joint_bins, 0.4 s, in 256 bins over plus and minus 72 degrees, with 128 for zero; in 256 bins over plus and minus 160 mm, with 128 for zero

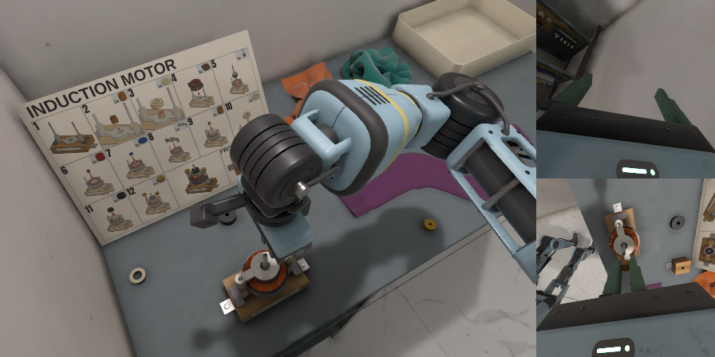R joints 99 71 -57 116 -88 107 7, 425 -375 1011, 1 0 -100, 60 -80 0, 15. L joints -37 7 -8 127 -1 -25 0, 172 197 651, 63 -16 -76, 18 98 -6, 110. Torso joints 415. Base. Camera 400 -170 1507, 8 -54 -84, -99 -15 0

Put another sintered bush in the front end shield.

128 127 128 127 127 128 128 17 128 128 128 128 128 128 128 255 128 128 128 128
